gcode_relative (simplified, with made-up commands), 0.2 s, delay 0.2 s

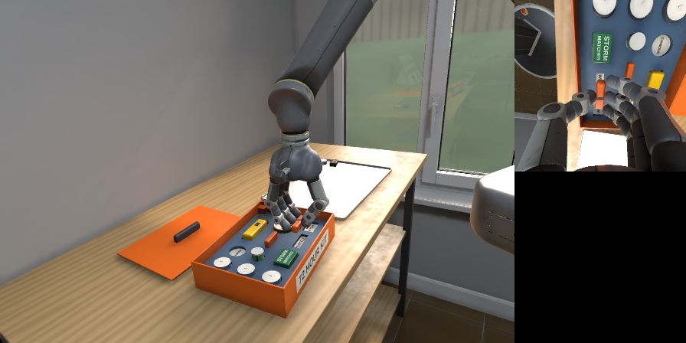R 473 263 107, 0 0 -100, 81 58 0, 12, tips 0 -19 176, 30 18 178, 0 17 178, -30 16 178. Base. Camera -116 608 484, 86 -37 -35, -42 -90 -9

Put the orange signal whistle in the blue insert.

G91 G1 X0.8 Y0.1 Z-15.4 A0.0 B0.0 C0.0 S0.0
